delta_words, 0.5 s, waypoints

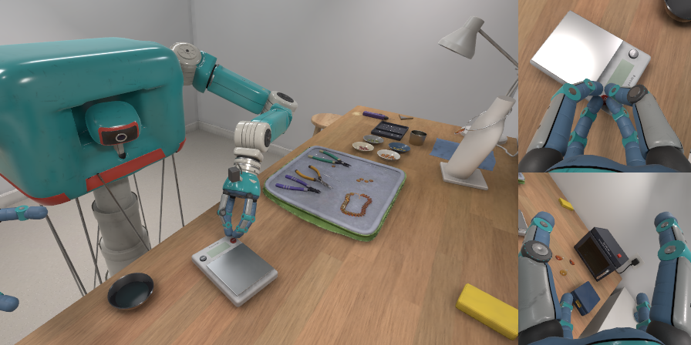R -267 234 218, 100 7 -7, -6 -2 -100, 126, tips 0 -73 123, 72 0 123, 0 72 123, -72 0 123. L -40 430 489, -17 75 -65, -81 -47 -34, 8, tips 0 9 123, 12 0 123, 0 -12 123, -12 0 123. Camera 480, 2 50 86, 100 -4 0

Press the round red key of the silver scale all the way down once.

L down 2 close 8t500493499i492500499m500508499r508500499
